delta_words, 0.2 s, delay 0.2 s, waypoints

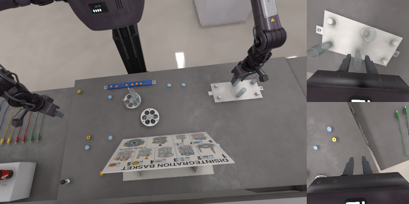R -498 633 226, 0 100 0, -95 0 31, 23. L 383 735 425, 0 100 0, -96 0 -29, 40. Base. Camera 790, -8 92 39, 100 9 0

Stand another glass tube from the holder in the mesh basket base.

R down 1 near 1 tipaway 0 L right 0 tipaway 0 close 18 B500500500
